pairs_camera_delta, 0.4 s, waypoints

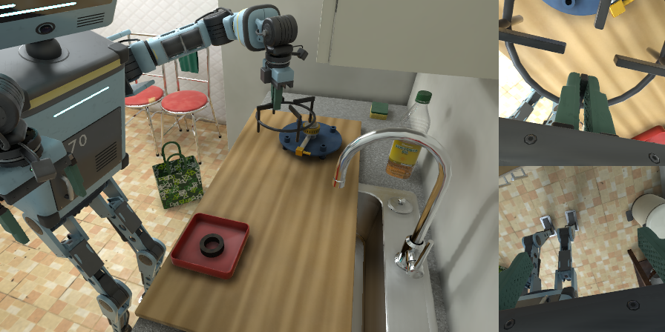R -345 79 564, 2 79 62, -41 57 -71, 110. L 78 -181 947, 1 78 62, 34 59 -74, 7. Base. Camera 669, -2 -79 -62

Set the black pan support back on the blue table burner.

R: position x=+0 y=+0 z=+0 | L: position x=+86 y=-25 z=+62 grip=-6 | base forward=+0 left=+0 turn_left=+0.0
